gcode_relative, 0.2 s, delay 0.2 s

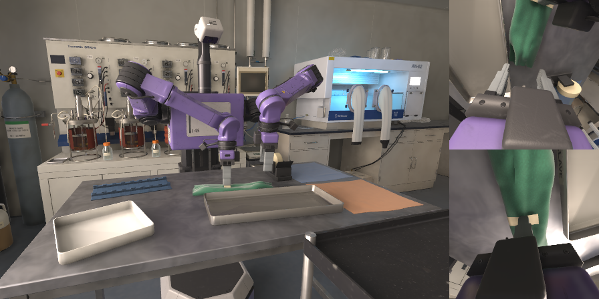R 361 11 33, 5 -2 -100, 97 -25 5, 0. L 428 133 112, -20 5 -98, -95 24 20, 60. Base. Camera 1182 -243 330, -94 28 -20, 29 96 0

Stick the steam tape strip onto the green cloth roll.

T1 G91 G1 X0.1 Y0.2 Z-2.0
